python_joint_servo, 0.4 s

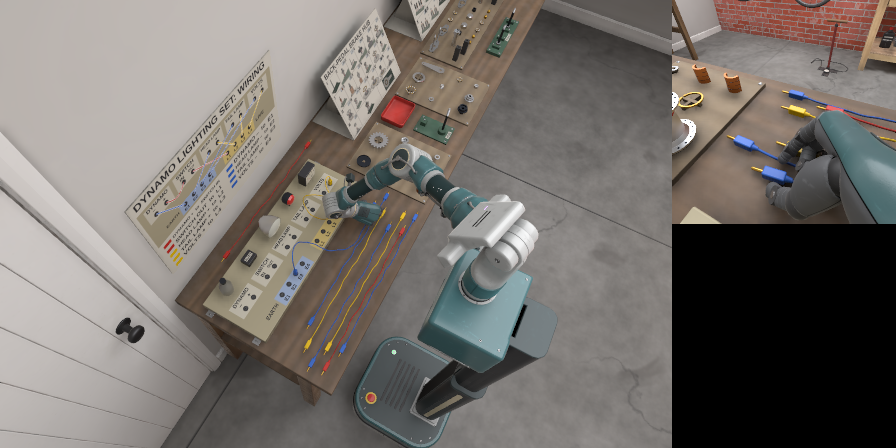R joints 69 34 -125 64 -95 91 44, 429 -378 -14, 7 -59 -80, -99 -13 1, 13, tips 15 27 124, 15 66 126, 6 44 74, -10 40 66, -21 39 60. Torso joints 879. Base. Camera 161 444 1482, 21 -41 -89, -87 -49 2
arm.servo_j([1.207, 0.585, -2.174, 1.118, -1.663, 1.589, 0.763])
arm.gripper.move(0.013)
arm.move_thumb(0.015, 0.027, 0.124)
arm.move_index(0.015, 0.066, 0.126)
arm.move_middle(0.006, 0.044, 0.074)
arm.move_ring(-0.010, 0.040, 0.066)
arm.move_little(-0.021, 0.039, 0.060)
torso.move(0.879)
base.move(0.000, 0.000, 0.000)

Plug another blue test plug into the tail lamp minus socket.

arm.servo_j([1.206, 0.585, -2.174, 1.116, -1.664, 1.586, 0.762])
arm.gripper.move(0.002)
arm.move_thumb(0.015, 0.033, 0.125)
arm.move_index(0.016, 0.057, 0.125)
arm.move_middle(0.006, 0.044, 0.073)
arm.move_ring(-0.010, 0.040, 0.065)
